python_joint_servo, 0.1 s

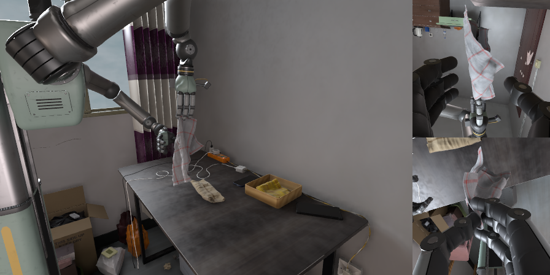R joints 123 26 -111 112 -67 30 -83, 457 -64 1140, -7 11 -99, -17 -98 -9, 0, tips 0 -10 145, 23 -3 145, 0 7 149, -23 -3 145. L joints 66 60 -111 91 4 58 -39, 464 144 969, -6 -99 -13, 100 -6 0, 59, tips 0 39 145, 23 -38 146, 0 -37 146, -23 -38 147. Torso joints 817. Base. Camera 151 -872 1255, 43 87 -23, 89 -45 -4
right.servo_j([2.151, 0.447, -1.933, 1.958, -1.166, 0.522, -1.443])
right.gripper.move(0.000)
right.move_thumb(0.000, -0.010, 0.145)
right.move_index(0.023, -0.003, 0.145)
right.move_middle(0.000, 0.007, 0.149)
right.move_ring(-0.023, -0.003, 0.145)
left.servo_j([1.151, 1.041, -1.942, 1.586, 0.077, 1.010, -0.679])
left.gripper.move(0.059)
left.move_thumb(0.000, 0.039, 0.145)
left.move_index(0.023, -0.038, 0.146)
left.move_middle(0.000, -0.037, 0.146)
left.move_ring(-0.023, -0.038, 0.147)
torso.move(0.817)
base.move(0.000, 0.000, 0.000)

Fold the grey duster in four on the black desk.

right.servo_j([2.191, 0.417, -1.960, 1.977, -1.153, 0.508, -1.535])
right.move_thumb(0.000, -0.002, 0.142)
right.move_middle(0.000, -0.004, 0.145)
left.servo_j([1.161, 1.048, -1.940, 1.596, 0.070, 1.007, -0.676])
left.move_thumb(0.000, 0.040, 0.145)
left.move_middle(0.000, -0.038, 0.146)
torso.move(0.815)
